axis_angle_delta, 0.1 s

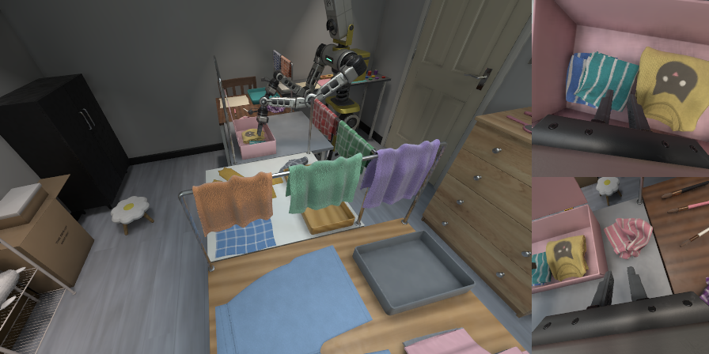R 523 -174 960, 57 0 -82, -1 -100 -1, 26. L 623 127 868, 28 16 -95, -1 -99 -17, 26. Base. Camera 812 1452 1583, -12 -76 -64, -98 21 -6

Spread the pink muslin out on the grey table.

right position: 0.0 0.0 0.0; rotation: 0.27 0.39 0.88 0.1
left position: -0.4 -0.3 2.5; rotation: -0.74 -0.67 0.02 2.2
base: 0.0 0.0 0.0
